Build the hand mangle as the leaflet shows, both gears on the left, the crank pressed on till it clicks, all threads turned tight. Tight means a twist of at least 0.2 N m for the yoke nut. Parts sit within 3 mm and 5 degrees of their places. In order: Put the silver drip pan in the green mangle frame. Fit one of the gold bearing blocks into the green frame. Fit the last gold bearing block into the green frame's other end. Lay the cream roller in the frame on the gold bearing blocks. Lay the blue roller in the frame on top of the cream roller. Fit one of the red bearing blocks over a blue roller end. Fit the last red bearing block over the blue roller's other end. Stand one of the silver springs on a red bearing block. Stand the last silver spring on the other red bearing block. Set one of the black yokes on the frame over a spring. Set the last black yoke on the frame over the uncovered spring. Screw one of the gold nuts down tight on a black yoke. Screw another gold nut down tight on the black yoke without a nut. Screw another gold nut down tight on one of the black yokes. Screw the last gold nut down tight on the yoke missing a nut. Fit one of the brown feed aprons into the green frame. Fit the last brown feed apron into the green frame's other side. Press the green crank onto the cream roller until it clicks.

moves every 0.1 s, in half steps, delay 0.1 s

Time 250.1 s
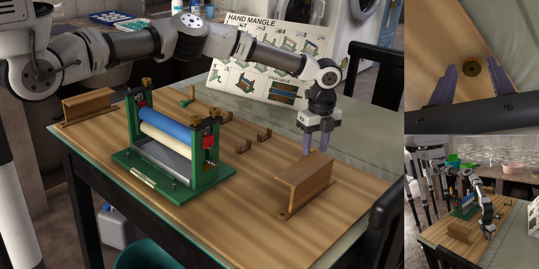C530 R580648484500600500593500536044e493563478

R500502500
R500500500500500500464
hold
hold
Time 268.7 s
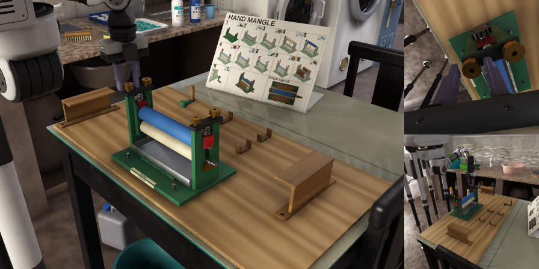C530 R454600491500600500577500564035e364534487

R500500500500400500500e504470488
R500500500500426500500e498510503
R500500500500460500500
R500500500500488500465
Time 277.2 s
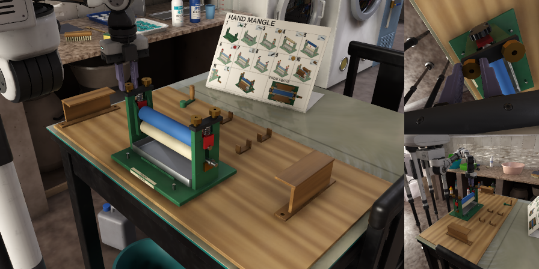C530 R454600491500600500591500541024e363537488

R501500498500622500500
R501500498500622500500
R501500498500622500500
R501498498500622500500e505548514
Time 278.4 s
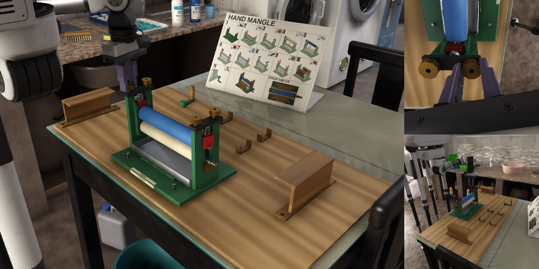C530 R454600491500600500437500422024e364555493

R500500500500622500500e497496498
R502500501500622500500
R502500501502622501500e503502502
R502500501502622501500e498488499
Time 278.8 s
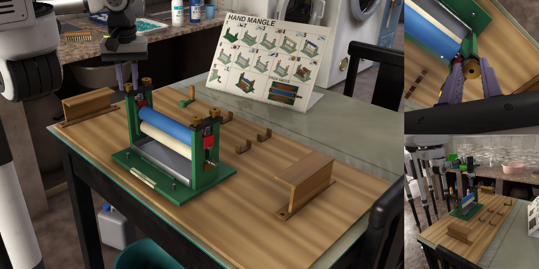C530 R454600491501600500400501500024e364556493

R502500501500622500500
R502500501500608500500
R502498501500590500500
R503498500500556500500
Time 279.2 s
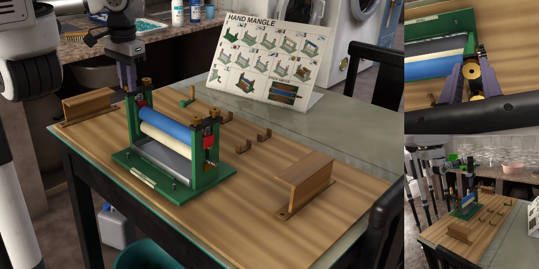C530 R453600491501600500432500574024e364557493

R503498500500524500500
hold
hold
R500500500500500500500
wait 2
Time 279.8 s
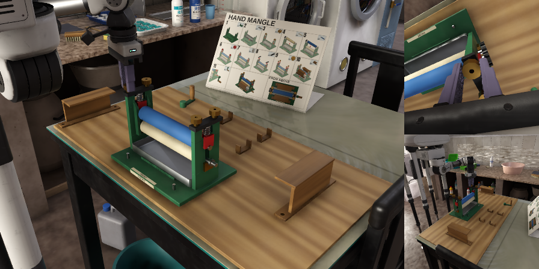C530 R453601491501600500447500585024e365560494

hold
R500500500500500500511
hold
hold
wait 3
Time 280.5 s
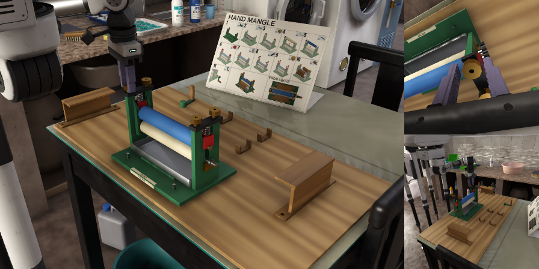C530 R453601491501600500447501585035e365560494

hold
R500500500500480500500e493466492
R503500500500450500500e491440488
R500498500500420500500
R500498500500400500500
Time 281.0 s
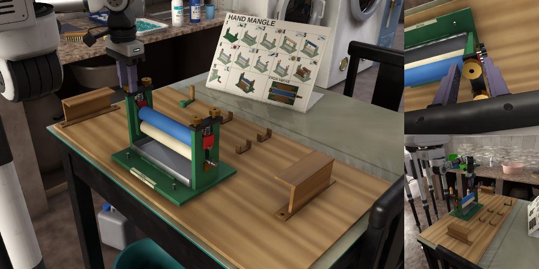C530 R454600491501600500428500570035e364553492

R500500500500390500500
R500500500500386500500
R500500500500386500500
R500500500501386498500e499474492
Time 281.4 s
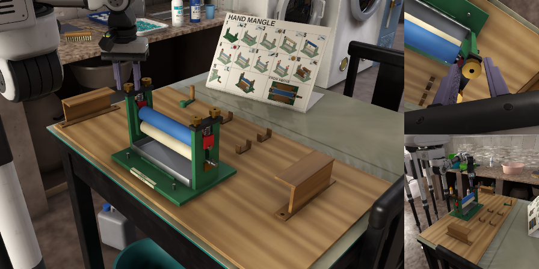C530 R454600491500600501400500497035e363545491

R500500500501386498500
R500500500498386499500
R500500500498386499500
R500500500500386500500
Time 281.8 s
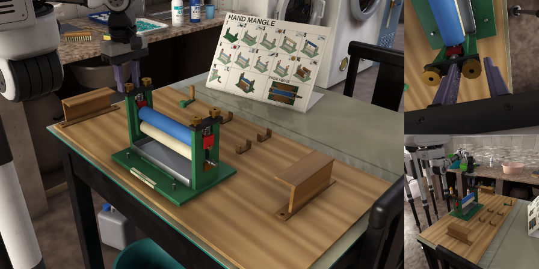C530 R454600491500600500435500424035e364538489

R500500500500386500500e503470490
R500500500500386500500e498498499
R500500500501386498500e496510502
R500500500501388498500e498498499
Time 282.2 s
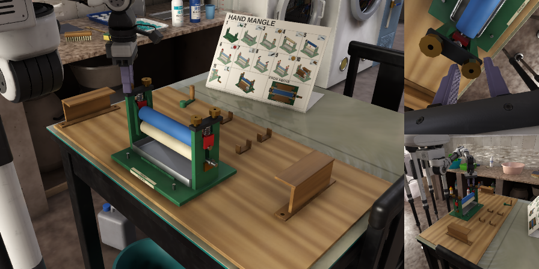C530 R454600491500600500513500401035e364533487

R498500499500388500500e497502500
R498500499500386500500e500502500
R500500500500386500500e498510503
R500500500500386500500
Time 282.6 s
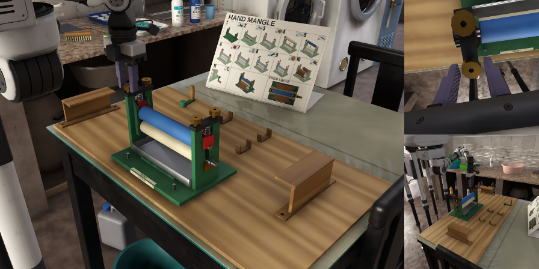C530 R454600491500600501582501442035e364533487

R500500500500386500500e499504502
R500500500500386500500e500500500
R502500501500396497500e501496496
R500500500500412500500e496508502
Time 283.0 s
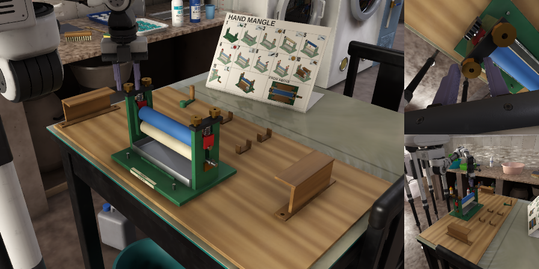C530 R454600491500600500598500521035e364533487

R500500500500440500500
R500500500500474500465
R500500500500494500500
hold
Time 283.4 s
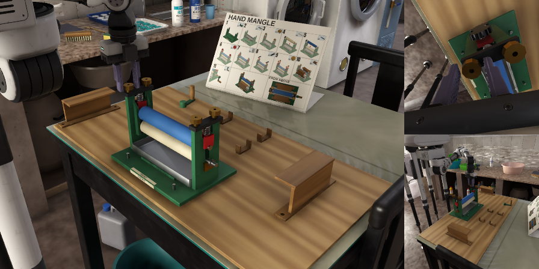C530 R454600491500600500584500554035e364534487

hold
hold
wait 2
R500500500500518500500
R500500500500548500500e498524509
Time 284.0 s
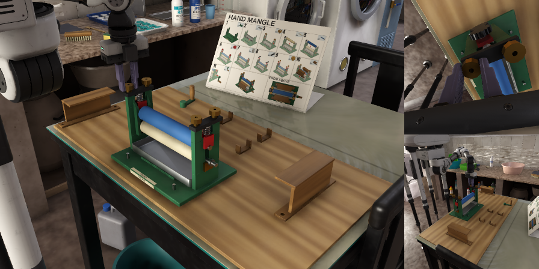C530 R454600491501600500584500554024e364534487

R500500500500578500500
R500500500500598500500
R500500500502608501500
R500500500502612501500
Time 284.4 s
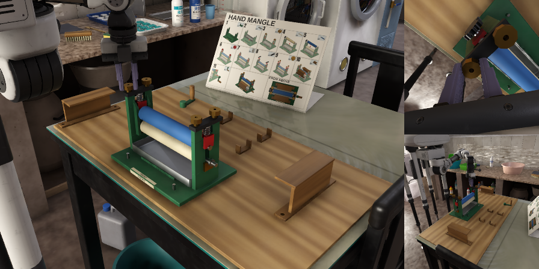C530 R454600491500600500600500506024e363540489

R500500500500612500500e503542512
R502500501500612500500
R502500501502612501500
R502500501502612501500
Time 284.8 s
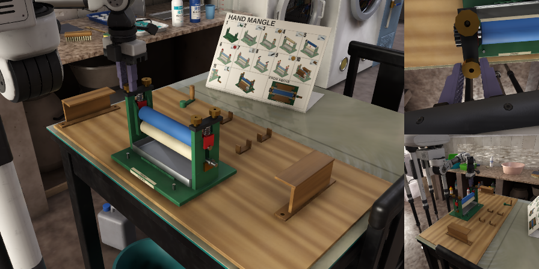C530 R454600491500600500573500431024e363548491

R502500501502612501500e509538512
R503500500502612501500
R503500500500612500500e502500501
R503500500500612500500
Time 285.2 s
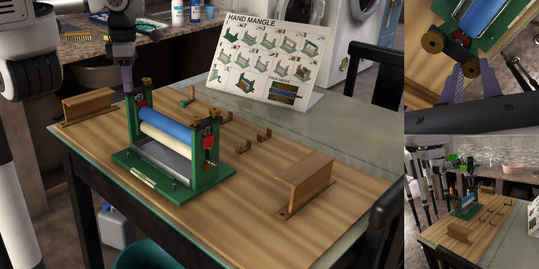C530 R453601491500600500500500400024e364556493

R503500500500600500500
R503500500500582500500
R503500500500564500500e500494500
R501500498500550500500e495472494
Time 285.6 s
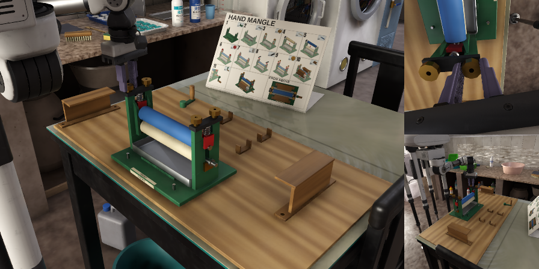C530 R453601491500600500434500425024e365558494

R501500498500540500500
R501500498500538500500e503494500
R501500498500538500500
R501500498500538500500
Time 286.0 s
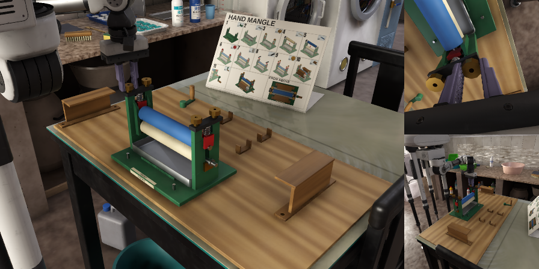C530 R453601491500600500413500450024e364555493

R501500498500538500500
R501500498500538500500
R501500498500538500500
R501500498500540500500e500498500
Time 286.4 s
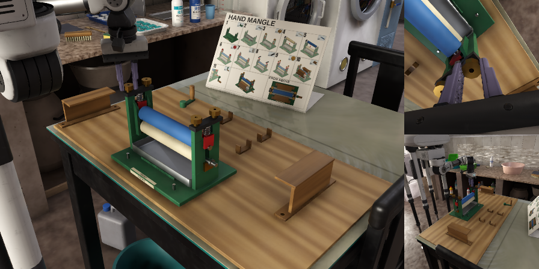C530 R454601491500600500403500476024e364557493

R501500498500534500500e500482497
R501500498500524500500
R500500500500492500500e502506501
Re503512502
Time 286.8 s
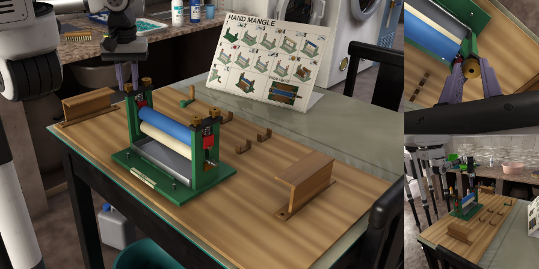C530 R454601491500600500400500497024e364555493

hold
hold
hold
R500500500500496500512
hold
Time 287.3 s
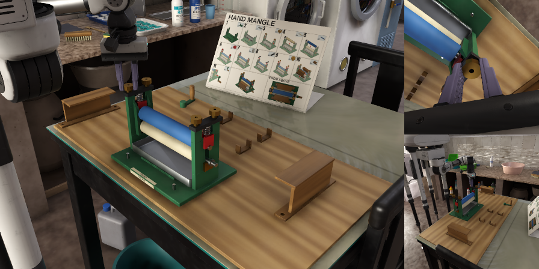C530 R454601491500600500400500492024e364557493

hold
hold
hold
hold
R500482500
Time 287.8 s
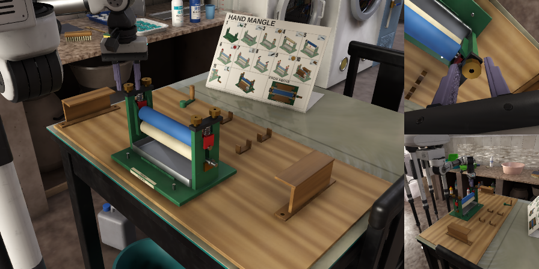C530 R454601491500600500400500490036e364556493

R503466500500500500540e504464498
R522464497500496500540e520452510
R546470492500488500540
R577484483503474502540
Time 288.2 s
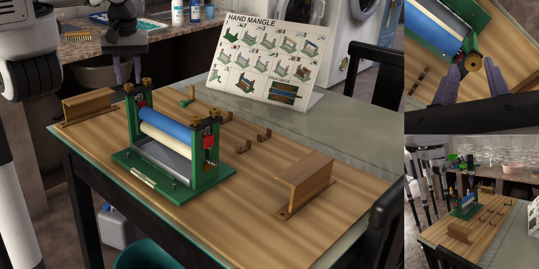C530 R455595491500600500401500489036e366550494

R604496477505456504540
R613506474505444504532
R615514473506436502500
R613520471509430502500
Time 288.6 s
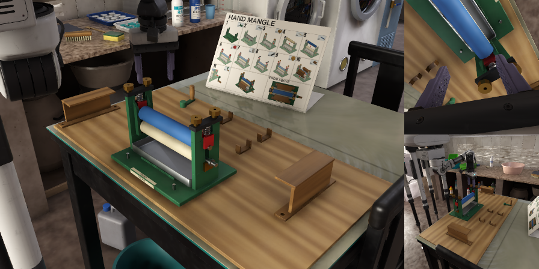C530 R475593487497600503408498462075e389539504

R613522474510426500500e642478520
R612526473513424499500e643504516
R611530470513422499500e641506504
R611532470514420498500
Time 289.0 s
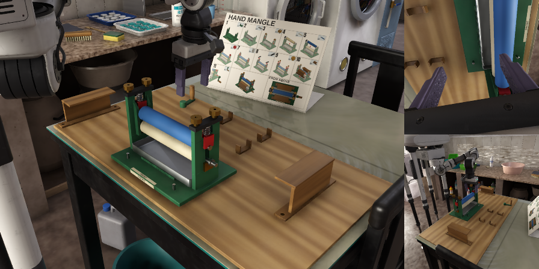C530 R499598481493599507440501420078e419534509

R611534470515420496500
R609536471516420495500
R609536471516422495500
R609538471516426495500
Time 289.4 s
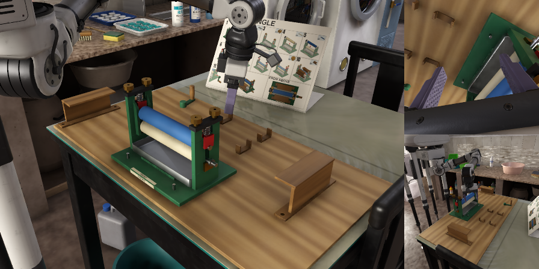C530 R522605474488599512494511401078e448533504

R610540469516430492500
R610540469516434492500
R608540468516440492500
R609540466515448493500
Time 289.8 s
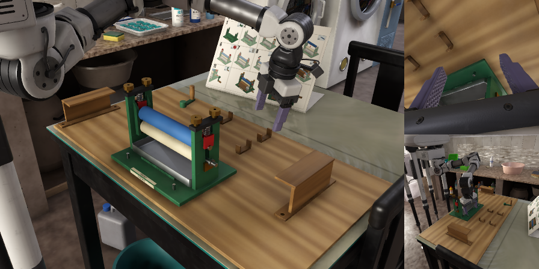C530 R545613467484597516544521413078e473537493

R609538466512460494500
R600534469506476495500e583540414
R587528472502492497500
R564520480
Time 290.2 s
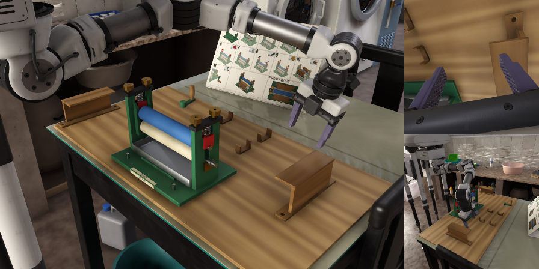C530 R567621460481597518568526431078e493546475

R542514486
R521508495
hold
hold
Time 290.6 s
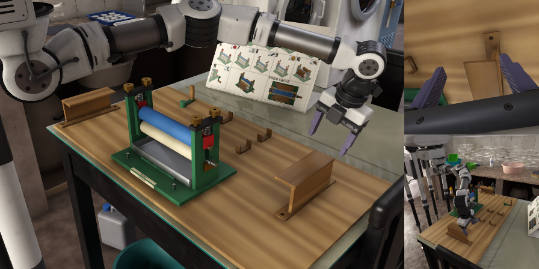C530 R577624456482597518568526432078e501551465

hold
R488504489
R475506477
R458508459
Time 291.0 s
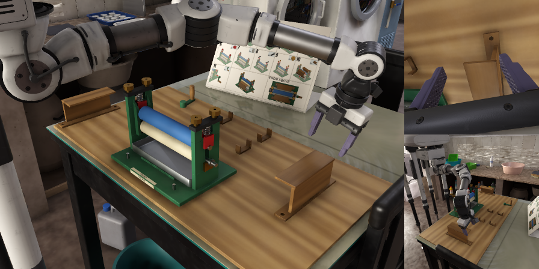C530 R576624455482597519568526432078e500551465

R448512449
R450524450499500502500
R461536459
R476538475
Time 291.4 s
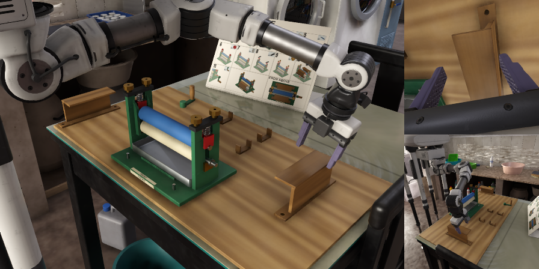C530 R567627446482597519568526431078e497548471

R490530490
R498516499
R500506500
hold
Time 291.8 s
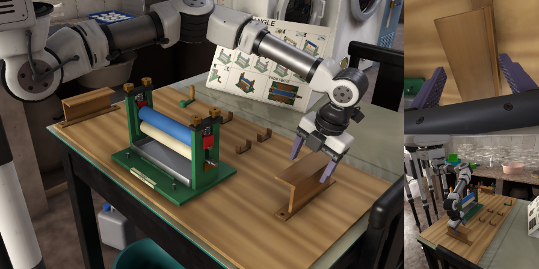C530 R564633443482597519568526432078e497551471

R500500500500500500460
R500500500500500500460
R500500500500500500460
R500500500500500500460
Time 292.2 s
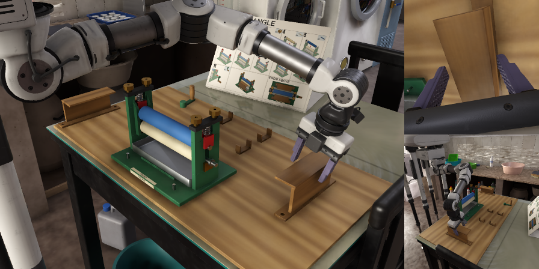C530 R564633443482597519568526432064e497551471

R500500500500500500460
R499502502500500500490
R499502502500500500490
R499502502500500500490
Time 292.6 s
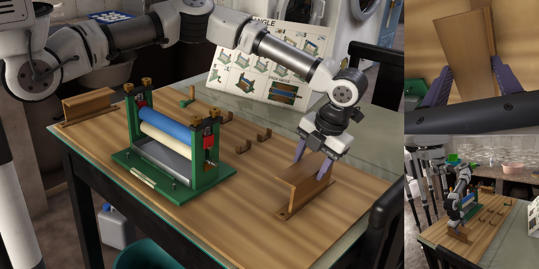C530 R564633443482597518568525431057e497551471

hold
hold
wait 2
R496484502502496501500
R487466508500492500500
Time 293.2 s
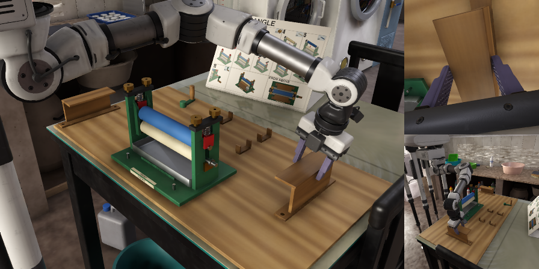C530 R564633443483597518568525431057e496551472

R461452523500476497500
R432450539498456493500
R412454555497440490500
R407460563497428490500
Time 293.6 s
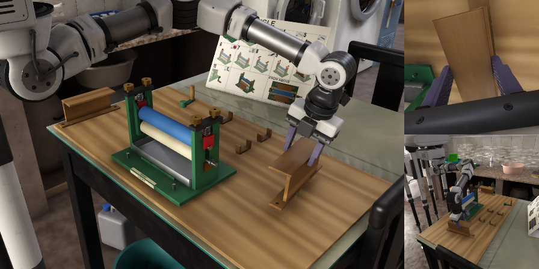C530 R556625447482597515580523444056e489544480

R403466568498420493500
R403472568495416496500e385470572
R402476569494416498500e380490568
R400480568496416499500e376496560
